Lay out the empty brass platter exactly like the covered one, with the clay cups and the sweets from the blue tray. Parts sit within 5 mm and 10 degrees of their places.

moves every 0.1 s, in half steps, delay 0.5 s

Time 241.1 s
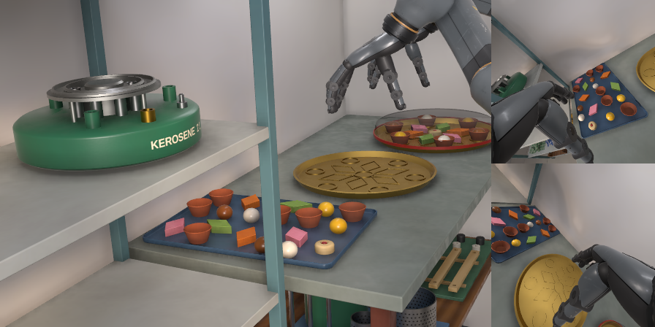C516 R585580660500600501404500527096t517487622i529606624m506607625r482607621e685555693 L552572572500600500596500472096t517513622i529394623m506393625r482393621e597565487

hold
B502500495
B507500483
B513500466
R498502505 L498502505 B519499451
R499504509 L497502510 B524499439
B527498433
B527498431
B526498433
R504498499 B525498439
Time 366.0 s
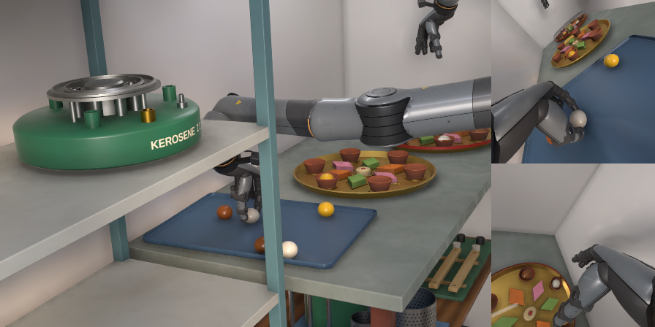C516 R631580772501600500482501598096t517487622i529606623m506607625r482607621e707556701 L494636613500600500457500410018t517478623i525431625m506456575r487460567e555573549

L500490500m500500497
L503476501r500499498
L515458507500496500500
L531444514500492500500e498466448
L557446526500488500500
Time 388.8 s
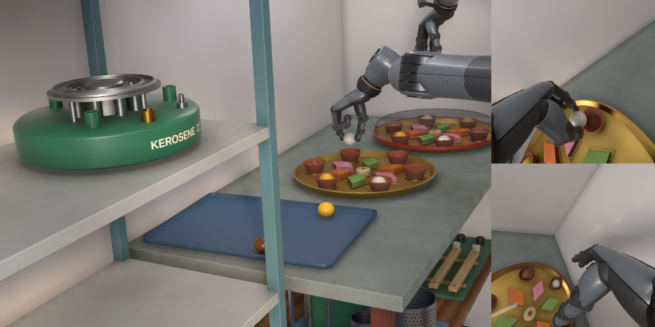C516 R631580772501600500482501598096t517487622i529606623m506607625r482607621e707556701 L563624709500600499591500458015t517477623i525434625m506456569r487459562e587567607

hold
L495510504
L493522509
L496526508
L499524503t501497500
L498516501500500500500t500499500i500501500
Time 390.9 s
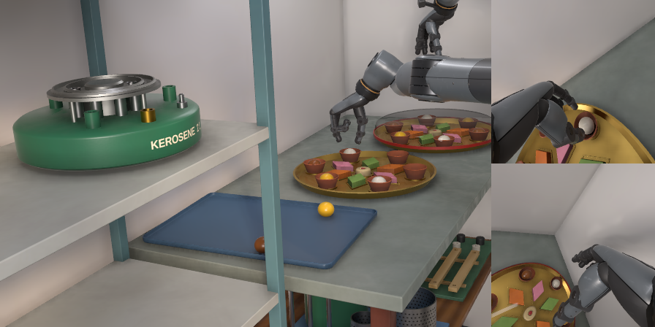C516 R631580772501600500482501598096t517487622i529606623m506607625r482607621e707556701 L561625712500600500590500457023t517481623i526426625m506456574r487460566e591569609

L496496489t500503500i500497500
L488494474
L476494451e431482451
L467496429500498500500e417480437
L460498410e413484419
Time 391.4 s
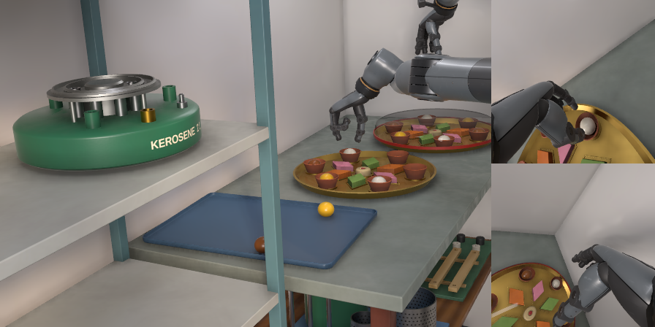C516 R631580772501600500482501598096t517487622i529606623m506607625r482607621e707556701 L561624711500600500590500457023t517481623i526426625m506456575r487460566e591569609

L459498400499496498500e419488408
L456498397e429488405
L456500397497496499500e442492406
L456498397e455486406
L456502397499496498500
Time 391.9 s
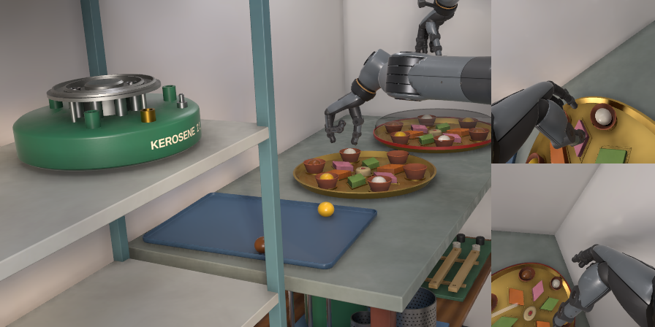C516 R631580772501600499482501598096t517487622i529606623m506607625r482607621e707556701 L555623697499600500591501458027t517484623i526423625m506456575r487460566e573565594

L456500397499496498500
L456500399498496501500
L454500400498496501500e486488405
L456500399e494480402
L456500399499496498500e501482404
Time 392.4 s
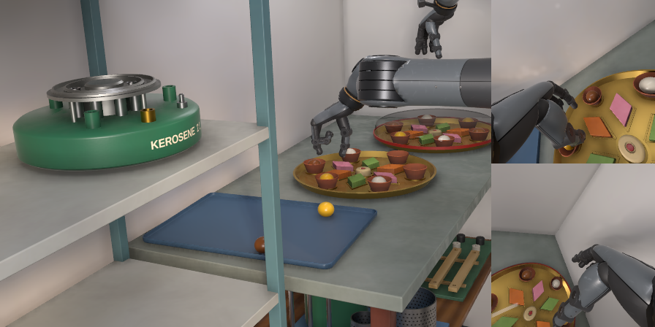C516 R631580772501600499482501598096t517487622i529606623m506607625r482607621e707556701 L542623666500600501592500462027t517484623i526423625m506456575r487460566e558562568

L456500397e508484405
L456500397498496501500e514484412
L456500399498496501500e521482411
L456500399500496500500e526484416
L455500401500496500500e532480418
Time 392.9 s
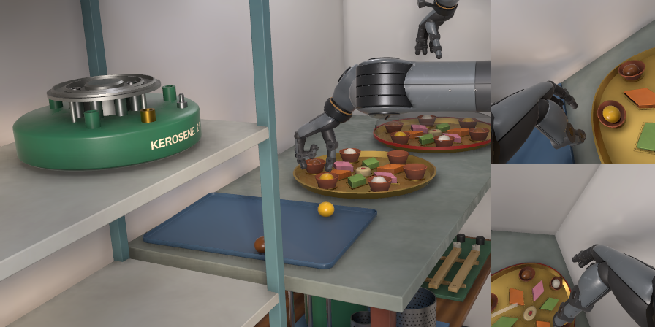C516 R631580772501600499482501598096t517487622i529606623m506607625r482607621e707556701 L531623641500600501593500464027t517484623i526423625m506456575r487460566e555558541

L456500399e536478425
L456500399499496498500
L456500399
L456500399498496501500
L456500399498496501500
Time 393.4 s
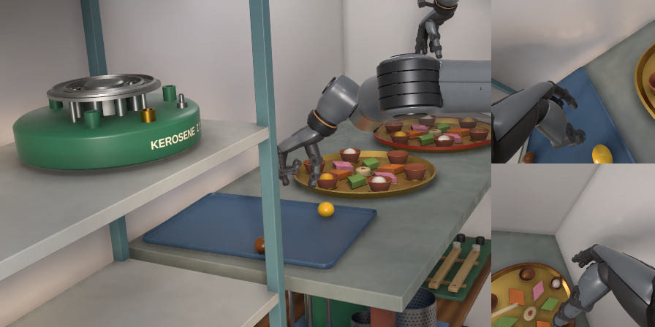C516 R631580772501600499482501598096t517487622i529606623m506607625r482607621e707556701 L518623610500600500595500468027t517484623i526423625m506456575r487460566e561554517

L458504403500496500500
L462512414500496500500
L470518430500496500500
L482518456
L491516482
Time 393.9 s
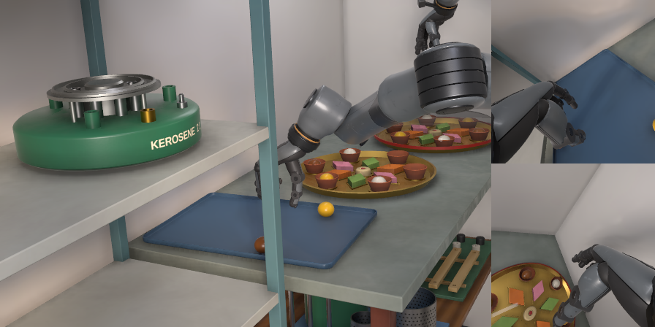C516 R631580772501600499482501598096t517487622i529606623m506607625r482607621e707556701 L507623585500600500596500471027t517484623i526423625m506456575r487460566e572548501

L498510494
L499504498
L500500500
L500500500500498500500
hold
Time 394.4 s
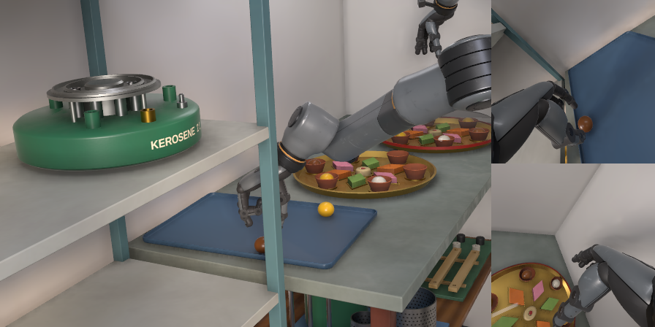C516 R631580772501600500482501598096t517487622i529606623m506607625r482607621e707556701 L500627570500600500596500473027t517484623i526423625m506456575r487460566e577547496

hold
L501512502
L501528502
L500536500
L500534500t500497500i500504500
L500522500t500494500i499506500
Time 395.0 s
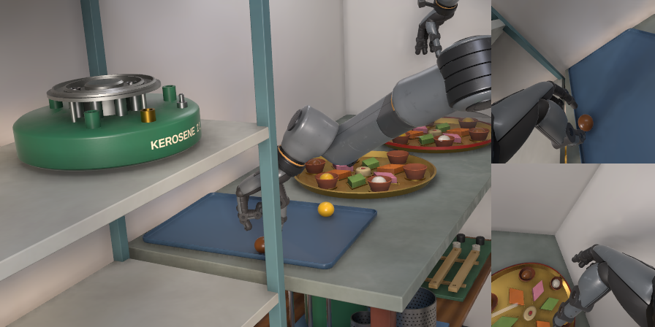C516 R631580772501600500482501598096t517487622i529606623m506607625r482607621e707556701 L500628569500600500597500474027t517484623i526423625m506456575r487460566e577547496

L502512499
Lt500496500i499506500
Lt500496500i499506500
Li499506500
Lt500501500i500502499
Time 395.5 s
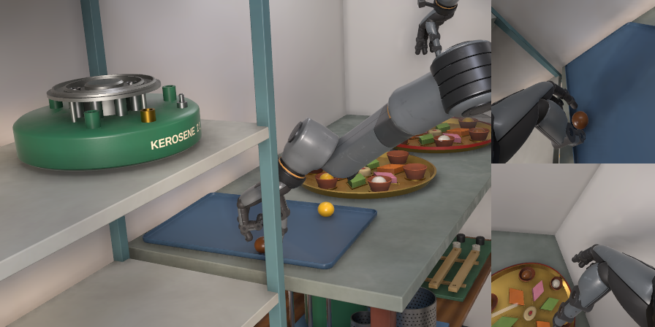C516 R631580772501600500482501598096t517487622i529606623m506607625r482607621e707556701 L500635570500600500597500474025t517483623i526425625m506456575r487460566e575549497

Lt501497499i500505498m500500498r500500499
Lm500500497r500500497
Lt501494499
Lm500500497r500500497
L500498500m500500497r500499498
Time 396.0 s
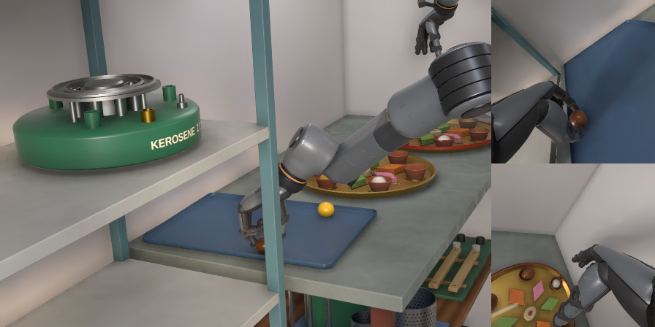C516 R631580772501600500482501598096t517487622i529606623m506607625r482607621e707556701 L500636570500600500597500474017t517478624i525432626m506456575r487460566e575549497

L500490500i500504500r500499498
L503476503
L513458512
L524442525
L545446547
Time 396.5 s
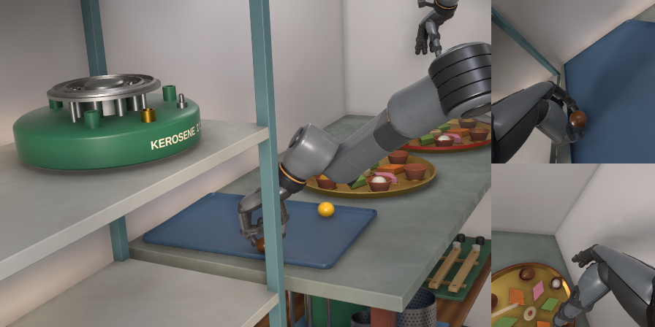C516 R631580772501600500482501598096t517487622i529606623m506607625r482607621e707556701 L500636570500600500597500474016t517477623i525433624m506456571r487460563e575549497

L565460568
L575478577
L578490578
L578498578e469508533
L578500580
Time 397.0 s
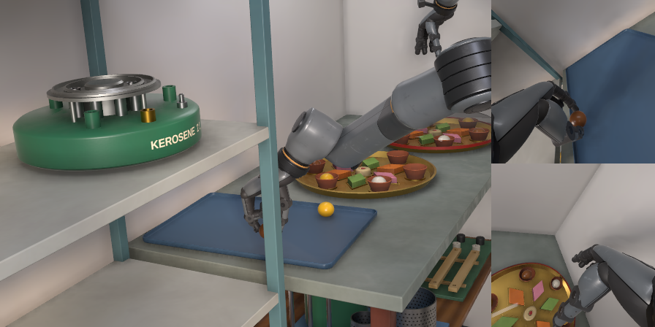C516 R631580772501600500482501598096t517487622i529606623m506607625r482607621e707556701 L504626574500600500597500474015t517477623i525433625m506456569r487459562e577547496

L577500580
L578502578
L578500578t500497500m500500499
L578500580e459516575
L578500580
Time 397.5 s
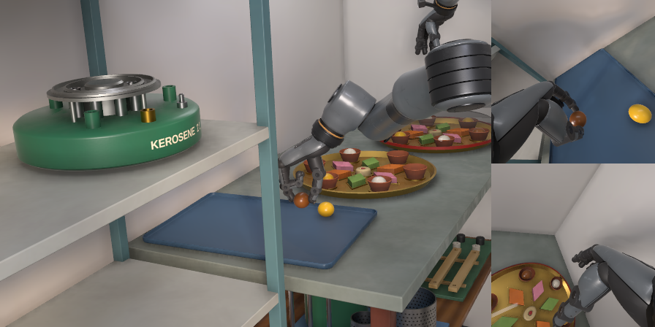C516 R631580772501600500482501598096t517487622i529606623m506607625r482607621e707556701 L525621595500600500597500474015t517476623i525434625m506456569r487459562e570549503

L578500580t500495499i500505499
L578500578
L576500579e483518604
L578498578e490514606
L578498580e500514611
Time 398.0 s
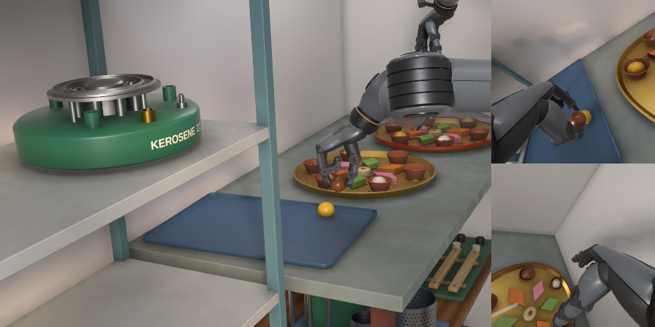C516 R631580772501600500482500598096t517487622i529606623m506607625r482607621e707556701 L546621616500600500597500474015t517477624i525434625m506456569r487459562e559555523

L578500580e509512610
L578502578
L578500578
L577502576
L567504567e537508584
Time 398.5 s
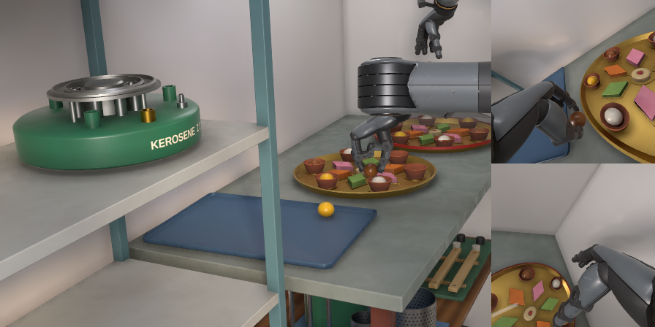C516 R630580772501600500482500598096t517487622i529606623m506607625r482607621e707556701 L569621640500600500597500474014t516476623i525434625m506456569r487459562e555560552

L556508554e536502568
L536510534
L520510518
L507508506
hold
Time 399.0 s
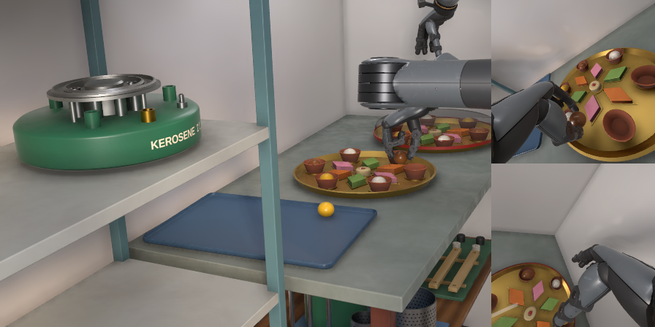C516 R631580772501600500482501598096t517487622i529606623m506607625r482607621e707556701 L590622661500600499597500474014t516476623i525434625m506456569r487459562e562563580

hold
L500500500502500499500
hold
L499498498
hold
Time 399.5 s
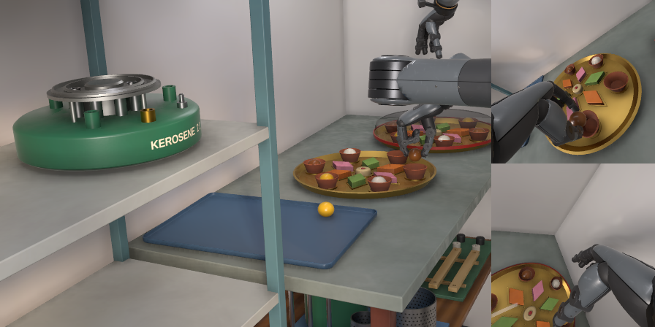C516 R631580772501600500482501598096t517487622i529606623m506607625r482607621e707556701 L595624666500600499597500474014t516476623i525434625m506456569r487459562e566565586

hold
L500510504
L498522507
L500524504
L501522502t501497500i500503499
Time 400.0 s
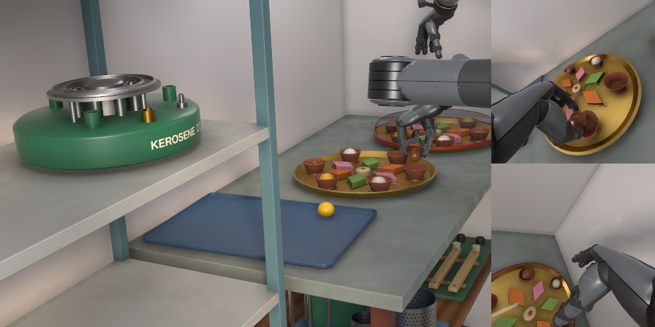C516 R631580772501600500482501598096t517487622i529606623m506607625r482607621e707556701 L595624666500600500597500474014t516476623i525434625m506456569r487459562e566565585

L500514500t500499500i500501500
L500506500t500501500i500499500
Lt500501500i500498500
Lt500502500i500498500
L500494500t500503500i500498500
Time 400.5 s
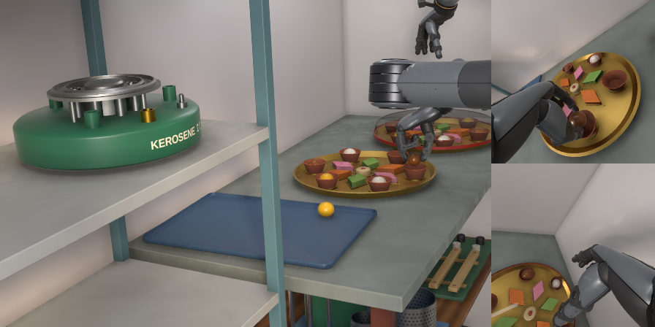C516 R631580772501600499482501598096t517487622i529606623m506607625r482607621e707556701 L595629667500600500597500474014t516476623i525434625m506456569r487459562e567567586

L499488498t500505500i500494500m500500501r500500501
L499482498t501503500m500500503r500501503
L500478500m500500505r500501504
L500480500
L500484500m500500503r500500502
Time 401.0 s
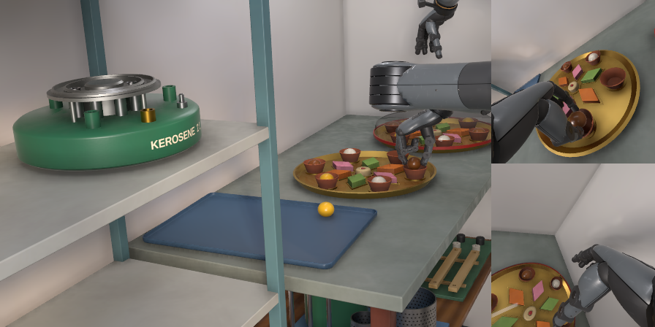C516 R631580772501600500482501598096t517487622i529606623m506607625r482607621e707556701 L595630667500600500597500474017t516478623i525432625m506456569r487459562e567567587

L500490500m500500502
L500494500r500500501
hold
hold
hold
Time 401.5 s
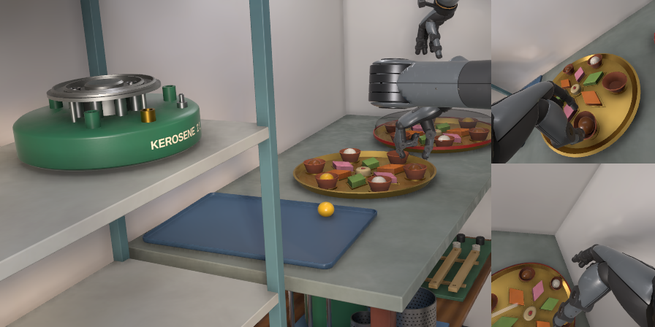C516 R631580772501600500482501598096t517487622i529606623m506607625r482607621e707556701 L595625667500600500597500474023t517481623i526426625m506456573r487460565e566566586

L490496491t500503500i500497500
L480494480
L462494465e474486458
L443494451
L430496436
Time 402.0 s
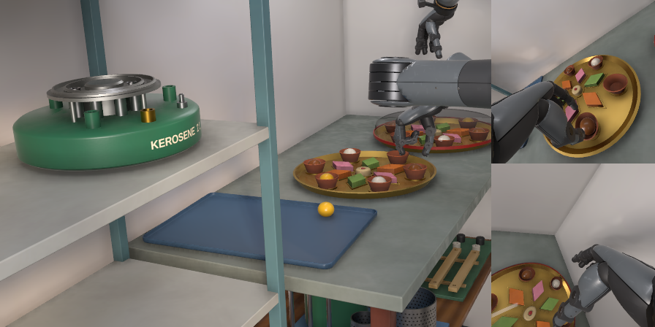C516 R631580772501600500482501598096t517487622i529606623m506607625r482607621e707556701 L595624667500600500597500474023t517481623i526426625m506456575r487460566e566565586

L423498430
L420500427e472488402
L420500427498500501500e478482399
L419500430e487482400
L421500429e496484403
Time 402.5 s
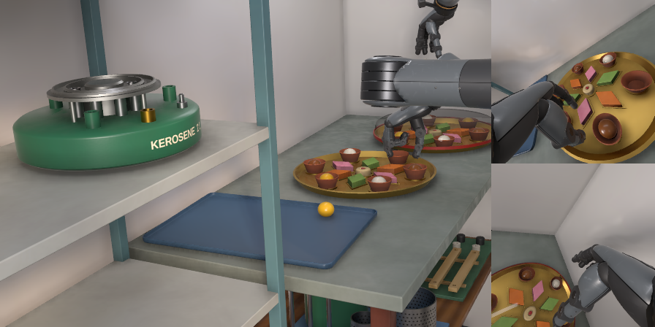C516 R631580772501600499482501598096t517487622i529606623m506607625r482607621e707556701 L583622656500600501597500474027t517484623i526423625m506456575r487460566e559563572

L420500427e503484399
L418498428e510482407
L420502427
L423506430
L433514439
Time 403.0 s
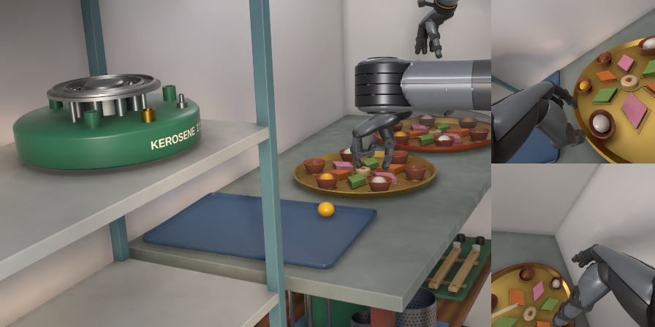C516 R631580772501600499482501598096t517487622i529606623m506607625r482607621e707556701 L561623637500600500596500474027t517484623i526423625m506456575r487460566e554559545

L444516452
L466518470
L484516485
L494510496
hold
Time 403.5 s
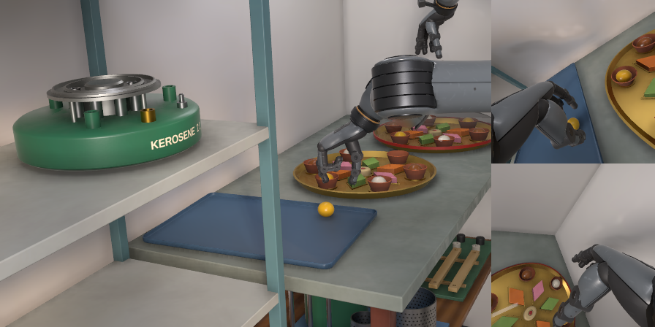C516 R631580772501600500482501598096t517487622i529606623m506607625r482607621e707556701 L539624617500600500596500474027t517484623i526423625m506456575r487460566e559555522

hold
hold
hold
L503514497
L502530495
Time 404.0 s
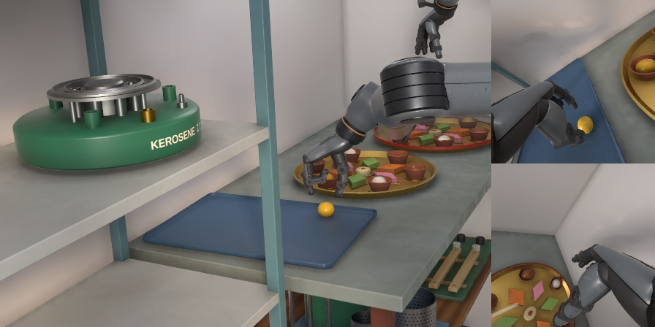C516 R631580772501600500482501598096t517487622i529606623m506607625r482607621e707556701 L535627614500600500596500474027t517484623i526423625m506456575r487460566e560556518

L500536496
L499534498t500496500i500504500
L500524500t500494500i499506500
L500512500i499506500
Lt500496500i499507500
Lt500496500i499507499
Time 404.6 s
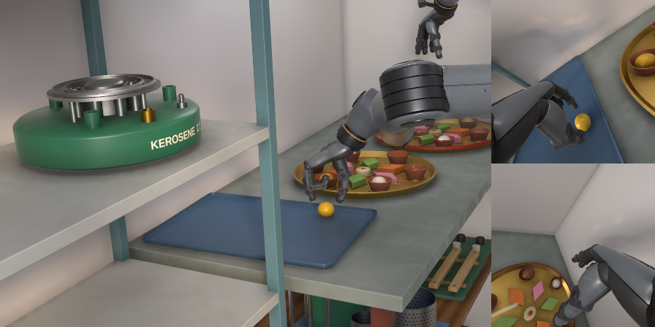C516 R631580772501600500482501598096t517487622i529606623m506607625r482607621e707556701 L535633613500600500597500474027t517484623i526423625m506456575r487460566e560558518

Li499507499
Lt500499500i500503499
Lt501497499i500504499m500500498r500500498
Lt501495499i500505499m500500497r500500497
hold
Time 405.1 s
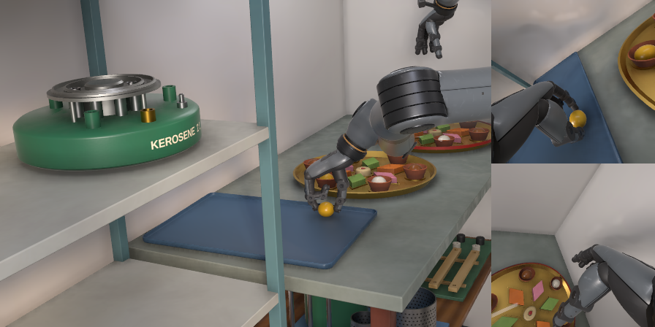C516 R631580772501600500482501598096t517487622i529606623m506607625r482607621e707556701 L535636613500600500597500474017t517478624i525432625m506456575r487460566e559560519

Lm500500497r500500497
hold
L502490499e501488504
L503478503
L507458512m500500498r500499499
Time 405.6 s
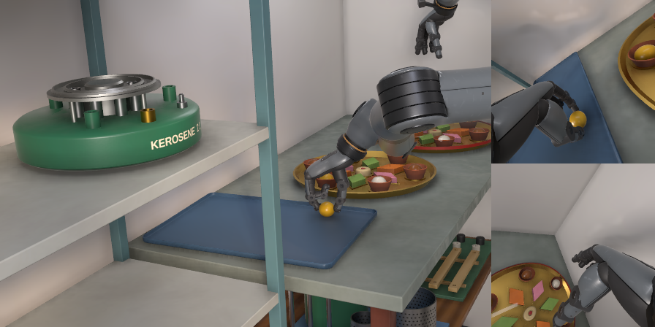C516 R631580772501600500482501598096t517487622i529606623m506607625r482607621e707556701 L535636613500600500597500474016t517478623i525434625m506456572r487460564e559560519

L516444526
L533446548
L546456568
L553472581
L557488586e482506590
L557496586
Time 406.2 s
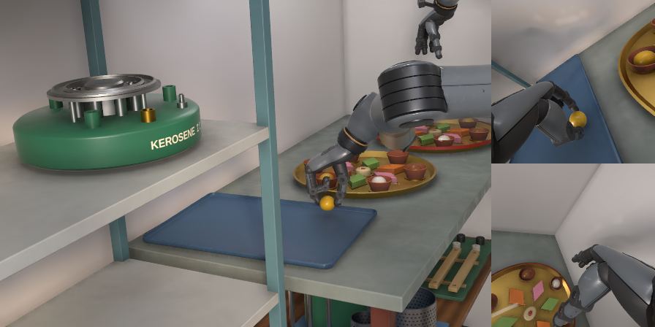C516 R631580772501600500482501598096t517487622i529606623m506607625r482607621e707556701 L536629615500600500597500474015t517477623i525434625m506456569r487459562e559556520

L559498585
L559498585
L557500586e511508598
Re504496499 L557500586
L559500585
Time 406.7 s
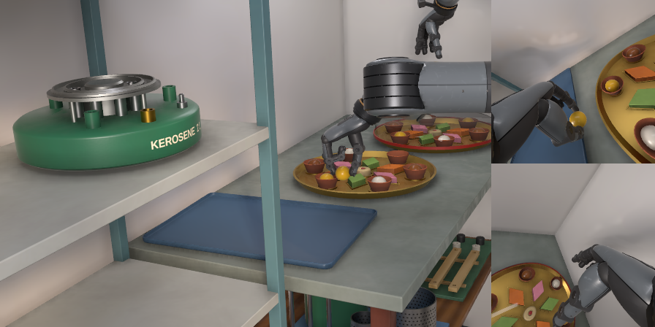C516 R631580772501600500482501598096t517487622i529606623m506607625r482607621e706557701 L551621637500600500597500474015t517477623i525434625m506456569r487459561e555558542

L559500585
L558500583
L556498584
L556500584
L557500586e560506582
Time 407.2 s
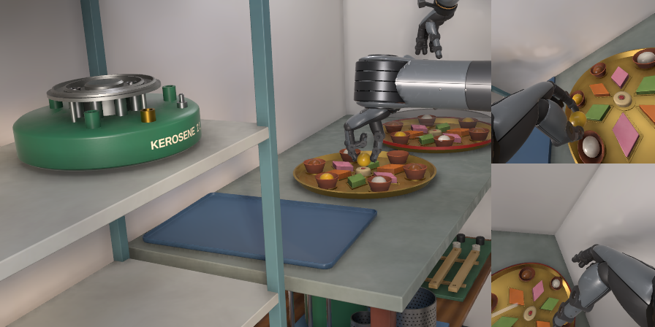C516 R630580772501600500482500598096t517487622i529606623m506607625r482607621e707556701 L565621658500600499597500474015t517477623i525434625m506456569r487459561e558560569

L556502584e567500578
L550506571
L540508558
L525510538
L511510519t499496499i500503499
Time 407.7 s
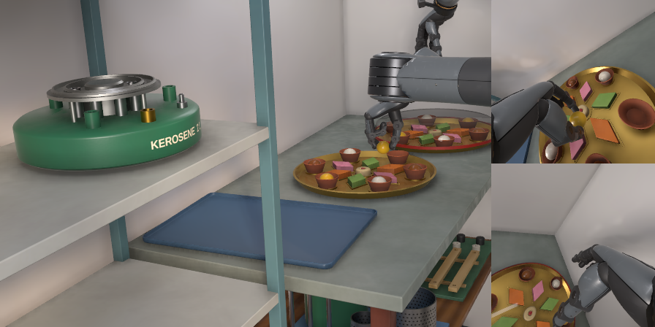C516 R631580772501600500482501598096t517487622i529606623m506607625r482607621e707556701 L583621684500600499597500474015t517477623i525434625m506456569r487459561e572563593

L502506506
hold
L499500498502500499500
L500500500
hold
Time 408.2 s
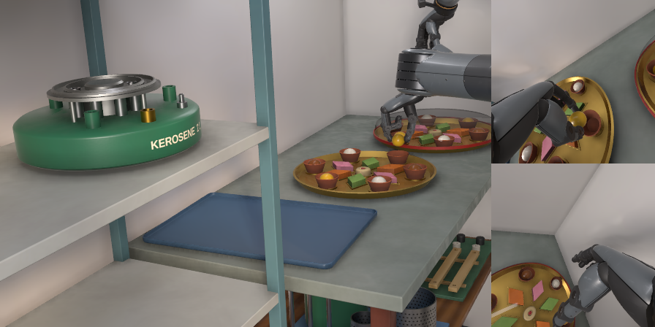C516 R631580772501600500482501598096t517487622i529606623m506607625r482607621e707556701 L592624698500600499597500474015t517477623i525434625m506456569r487459561e585565605

L500498500
hold
hold
L496512501t502497500
L493524505
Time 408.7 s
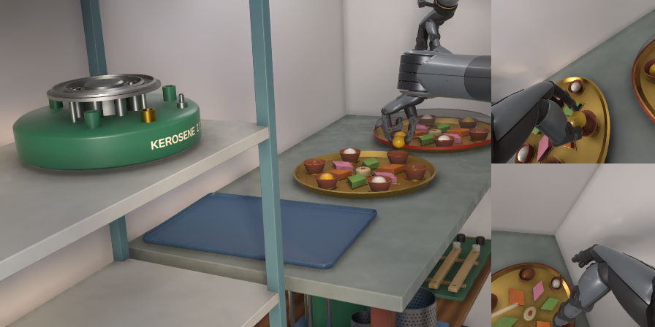C516 R631580772501600499482501598096t517487622i529606623m506607625r482607621e707556701 L592624698500600500596500474015t515476623i525434625m506456569r487459561e585566605

L496528506
L501524502t501497500i500502500
L502516499t500499500i500501500
L499506498t499500500i500499500
Lt499502500i500499500
Lt499502500i500498500
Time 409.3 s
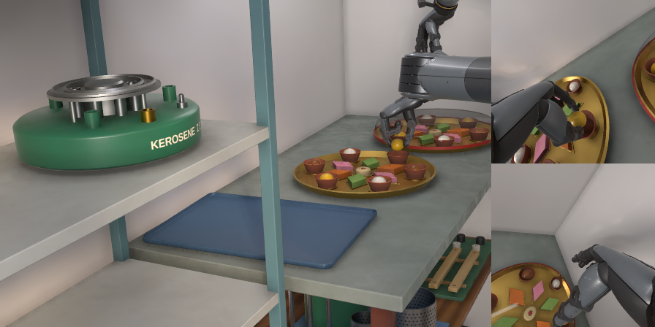C516 R631580772501600500482501598096t517487622i529606623m506607625r482607621e707556701 L591628699500600500596500474015t517477623i525434625m506456569r487459561e586568606

L500494500t500503500i500498500
L500488500t500504500i500495500m500500501r500500501
L500482500t501502500m500500504r500501503
L500478500i501496500m500500505r500501504
L500480500r500501504
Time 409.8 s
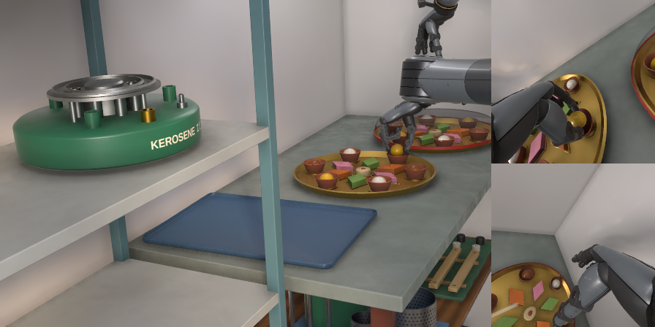C516 R631580772501600500482501598096t517487622i529606623m506607625r482607621e707556701 L591630699500600500596500474017t516478623i525432625m506456569r487459561e586569606

L502486499m500500503
L502490499
L500494500r500500501
hold
hold
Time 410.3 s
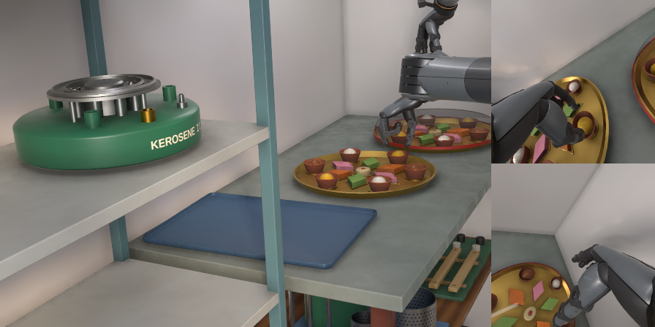C516 R631580772501600500482501598096t517487622i529606623m506607625r482607621e707556701 L591625699500600500597500474023t517481623i526427625m506456573r487460565e585567605

hold
L499486498e498486501
L496472495
L483456483
L469446467t500503500i500497500
L449450448t500508500i501492500
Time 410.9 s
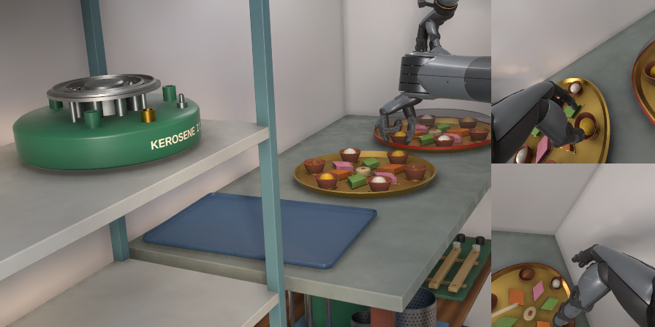C516 R631580772501600500482501598096t517487622i529606623m506607625r482607621e707556701 L591624699500600500596500474023t517481623i526427625m506456575r487460567e585566605

L435462434t500514500i501487500e436476436
L428476426t500513500i501487500e438478429
L425486425t500509500
L425490425
L426490427
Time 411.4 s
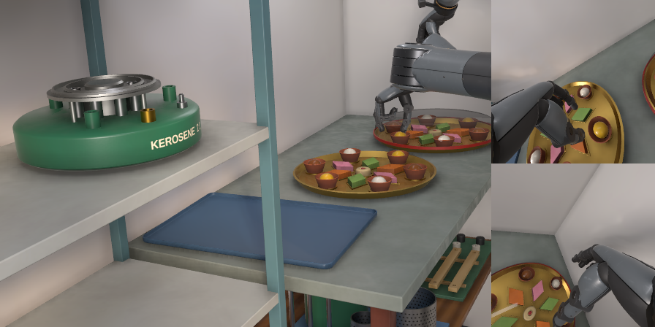C516 R631580772501600499482501598096t517487622i529606623m506607625r482607621e707556701 L585613692500600501596500474027t517483624i526424625m506456575r487460567e577560599

L425492425
L427492424e468486414
L427490424
L425490425
L425492425
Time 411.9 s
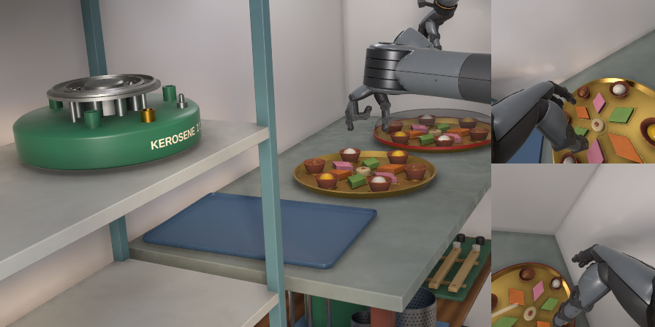C516 R631580772501600499482501598096t517487622i529606623m506607625r482607621e706556701 L565608672500600501596500474046t516496624i527411625m506456575r487460567e561558577

L425490425
L425490425498500501500e499486423
L428490426e504484424
L435490432e507490431
L442492442e508494446
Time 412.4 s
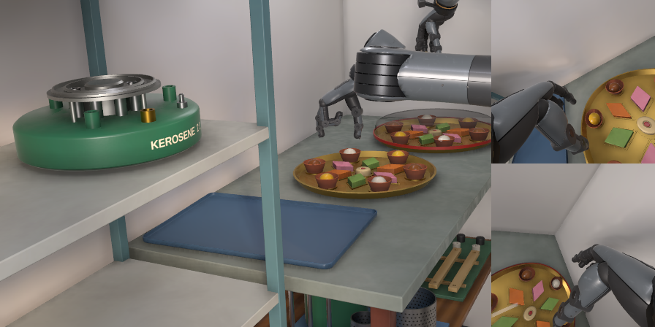C516 R631580772501600499482501598096t517487622i529606623m506607625r482607621e707556701 L542606649500600501596500474046t516496624i527411625m506456575r487460567e555555553

L459494458e507496461
L473498474e505494479
L487498488e503496490
L497498497
hold
